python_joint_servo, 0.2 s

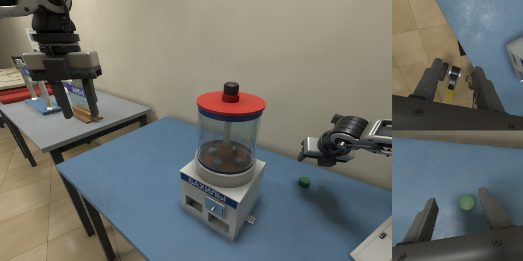R joints 107 61 -123 89 -115 49 61, 583 -418 119, 57 -20 -80, -33 -94 0, 57. L joints 128 30 -116 66 -59 98 38, 519 221 332, 0 0 -100, 11 -99 0, 42. Torso joints 300. Base. Head -4 28. Camera 131 -6 482, 88 -6 -47, -7 -100 0
right.servo_j([1.867, 1.063, -2.143, 1.558, -2.002, 0.855, 1.067])
right.gripper.move(0.057)
left.servo_j([2.225, 0.518, -2.025, 1.156, -1.022, 1.713, 0.659])
left.gripper.move(0.042)
torso.move(0.300)
base.move(0.000, 0.000, 0.000)
head.move(-0.069, 0.488)

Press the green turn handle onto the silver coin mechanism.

right.servo_j([1.754, 1.102, -2.129, 1.538, -2.120, 0.680, 1.036])
left.servo_j([2.223, 0.520, -2.026, 1.160, -1.024, 1.709, 0.661])
torso.move(0.302)
